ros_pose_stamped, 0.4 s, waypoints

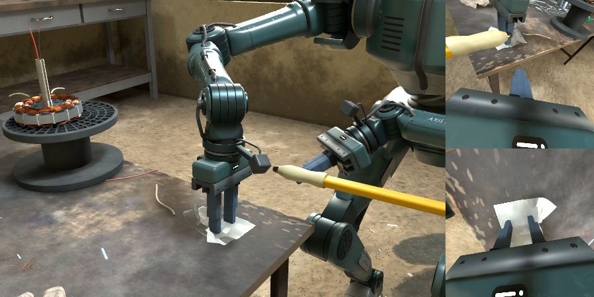R 532 -195 14, 6 0 -100, 100 1 6, 33. L 360 -137 47, 69 -57 -44, -64 -77 -1, 0. Camera 1075 221 432, -74 -56 -38, -60 80 -2
right_pose: {position: {x: 0.5322, y: -0.1955, z: 0.0144}, orientation: {x: 0.702, y: 0.711, z: 0.020, w: 0.023}}
right_gripper: {position: 0.0333}
left_pose: {position: {x: 0.3600, y: -0.1374, z: 0.0466}, orientation: {x: 0.798, y: -0.291, z: 0.498, w: 0.173}}
left_gripper: {position: 0.0000}

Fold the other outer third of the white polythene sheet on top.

right_pose: {position: {x: 0.5445, y: -0.1962, z: 0.0103}, orientation: {x: 0.703, y: 0.711, z: 0.009, w: 0.014}}
right_gripper: {position: 0.0623}
left_pose: {position: {x: 0.3602, y: -0.1374, z: 0.0465}, orientation: {x: 0.799, y: -0.291, z: 0.498, w: 0.173}}
left_gripper: {position: 0.0005}
